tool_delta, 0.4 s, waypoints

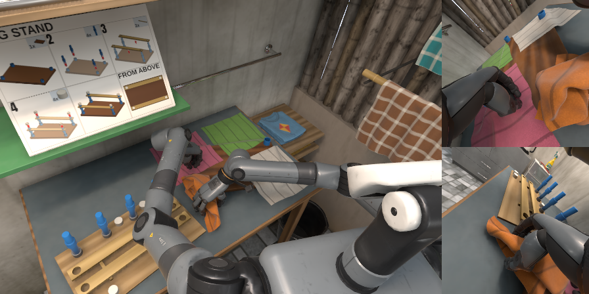R 22 914 587, -1 100 0, -90 0 -44, 54, tips 16 11 123, 26 78 125, 6 86 124, -15 75 121. L -57 896 771, 0 100 2, -79 1 -61, 3, tips 17 -37 122, 24 -57 123, 6 -57 124, -13 -54 121. Base. Camera 1730, 5 71 70, 100 -7 0

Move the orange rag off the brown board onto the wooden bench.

R497499504500501500487t500506500i499494500m500492500r500492500 L501501518500501500504t499503501i500498501m500499500r500500500 B500500500
